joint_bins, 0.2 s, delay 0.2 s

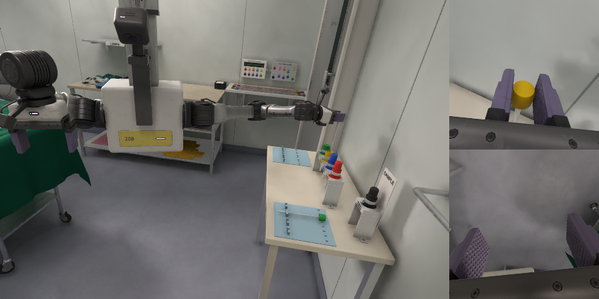R joints 128 38 -104 98 -59 96 -122, 485 -182 1184, 0 0 -100, 0 -100 0, 94. L joints 104 128 -86 115 7 -79 72, 137 824 1146, 0 100 -9, 100 0 0, 26. Torso joints 259. Base. Camera 1099 101 1464, -88 20 -43, 19 98 7

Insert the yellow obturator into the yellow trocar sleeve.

128 128 128 128 128 128 128 255 130 131 107 128 115 132 145 0 128 128 128 128
